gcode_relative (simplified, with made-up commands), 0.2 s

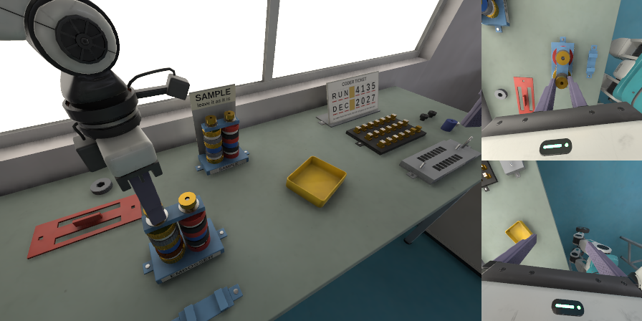R 328 -366 1172, 0 0 -100, -100 3 0, 128. L 381 128 1030, 0 0 -100, -84 -55 0, 31. Base. Head -4 41. Camera 154 -6 1328, 75 -6 -66, -8 -100 0

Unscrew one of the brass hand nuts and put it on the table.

T2 G91 G1 X0.0 Y0.0 Z0.0 A0.0 B0.0 C0.0 S19.6
